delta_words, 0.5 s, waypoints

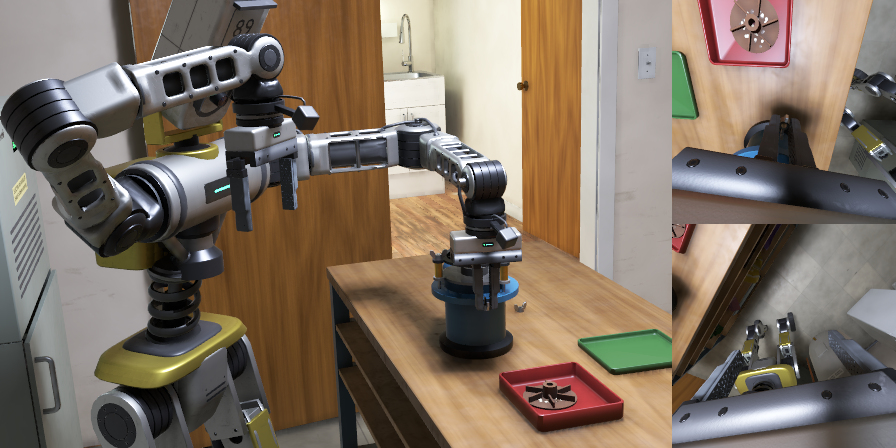R -111 274 1143, 0 100 0, -45 0 -89, 110. L 222 504 1359, 0 100 0, -100 0 -2, 13. Base. Camera 1497, -2 25 97, 100 6 0

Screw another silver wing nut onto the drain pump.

R right 0 tipaway 0 L right 36 up 78 away 64 ccw 57 close 12 B500500500
